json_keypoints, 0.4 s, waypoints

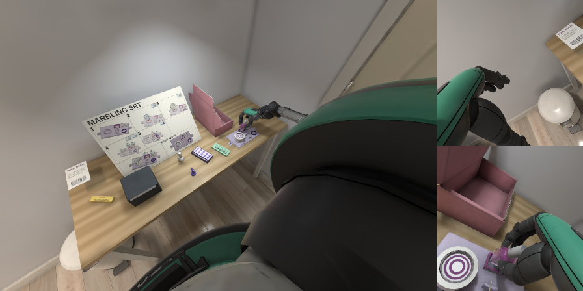R 471 -572 66, 17 12 -98, 98 -5 17, 18, tips 16 30 124, 24 62 125, 6 63 125, -10 43 56, -22 42 51. L 429 447 303, 0 0 -100, -100 0 0, 96, tips 15 12 123, 21 -106 124, 4 -106 125, -13 -107 122, -28 -104 102. Base. Head -39 49. Camera 78 -49 638, 48 -42 -77, -63 -78 3
{"right": {"points": [450.7, -586.7, 183.3, 452.4, -571.3, 62.8, 490.0, -573.3, 69.1], "thumb": [16.1, 29.6, 124.2], "index": [23.5, 62.3, 125.3], "middle": [6.2, 63.1, 124.8], "ring": [-10.1, 43.2, 55.7], "little": [-22.1, 42.1, 51.1]}, "left": {"points": [428.9, 446.9, 422.8, 370.7, 446.7, 302.9, 486.7, 446.7, 302.7], "thumb": [15.0, 12.0, 123.1], "index": [21.1, -105.7, 124.2], "middle": [4.0, -106.2, 125.3], "ring": [-12.6, -106.9, 121.5], "little": [-28.2, -104.4, 102.2]}, "base": [0.0, 0.0, 0.000], "head": [-0.679, 0.848]}

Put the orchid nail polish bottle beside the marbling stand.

{"right": {"points": [439.7, -594.6, 173.0, 455.8, -573.5, 55.4, 478.4, -574.9, 60.5], "thumb": [16.1, 46.6, 119.2], "index": [22.1, 52.5, 122.2], "middle": [5.7, 56.7, 122.2], "ring": [-10.4, 42.6, 55.8], "little": [-21.5, 41.7, 51.1]}, "left": {"points": [428.5, 446.9, 422.7, 370.4, 446.9, 302.7, 486.4, 446.8, 302.7]}, "base": [0.1, 0.2, -0.001], "head": [-0.667, 0.844]}
